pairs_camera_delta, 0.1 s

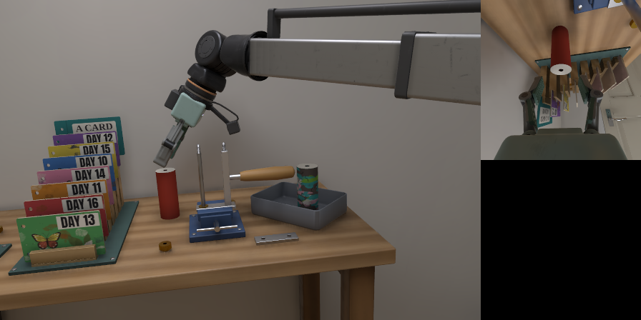R -151 -9 790, -49 84 22, -3 24 -97, 62. Camera 299, -6 -97 -24

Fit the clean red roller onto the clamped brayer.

position x=-4 y=+29 z=+7
